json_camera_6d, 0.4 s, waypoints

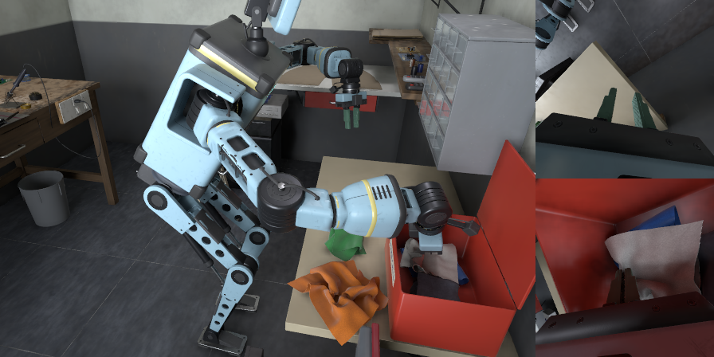R 400 167 972, 31 55 77, -15 83 -53, 3. L 320 -203 1489, 8 96 27, 89 -19 41, 29. Base. Camera 672, 0 -87 -49
{"right": {"position": [0.400, 0.167, 0.972], "rotation": [0.938, -0.048, -0.344, -0.153, 0.832, -0.533], "gripper": 0.003}, "left": {"position": [0.320, -0.203, 1.489], "rotation": [-0.445, -0.205, 0.872, 0.892, -0.192, 0.410], "gripper": 0.029}, "base": [0.000, 0.000, 0.000]}

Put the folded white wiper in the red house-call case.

{"right": {"position": [0.401, 0.166, 0.971], "rotation": [0.938, -0.048, -0.344, -0.152, 0.833, -0.532], "gripper": 0.020}, "left": {"position": [0.320, -0.203, 1.489], "rotation": [-0.446, -0.203, 0.872, 0.891, -0.193, 0.411], "gripper": 0.029}, "base": [0.000, 0.000, 0.000]}
